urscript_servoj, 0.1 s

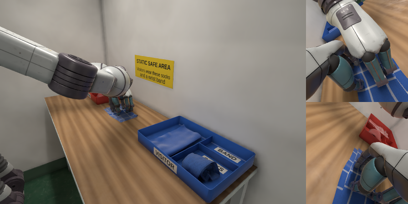R joints 66 31 -83 78 96 -50 -57, 669 -17 21, 4 0 -100, 0 100 0, 47, tips 21 24 153, 30 92 154, 6 92 154. L joints 54 12 -45 56 74 -75 -67, 741 -16 23, -4 -1 -100, 0 100 -1, 47, tips 21 -25 153, 30 -92 154, 6 -91 154. Torso joints 569. Base. Camera 273 -976 477, 55 75 -36, 81 -59 1
servoj([1.1483, 0.5398, -1.4445, 1.3560, 1.6711, -0.8646, -0.9889]) # right
rq_move(153) # right
set_thumb([0.021, 0.024, 0.153]) # right
set_index([0.030, 0.092, 0.154]) # right
set_middle([0.006, 0.092, 0.154]) # right
servoj([0.9474, 0.2027, -0.7866, 0.9690, 1.2836, -1.3052, -1.1752]) # left
rq_move(155) # left
set_thumb([0.021, -0.025, 0.153]) # left
set_index([0.030, -0.092, 0.154]) # left
set_middle([0.006, -0.091, 0.154]) # left
set_torso([0.569])
set_base([0.000, 0.000, 0.0000])

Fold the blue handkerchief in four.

servoj([1.1429, 0.5352, -1.4438, 1.3460, 1.6712, -0.8625, -0.9970]) # right
servoj([0.9466, 0.1982, -0.7864, 0.9553, 1.2835, -1.3003, -1.1855]) # left
set_thumb([0.021, -0.024, 0.154]) # left
set_base([0.000, 0.000, -0.0002])
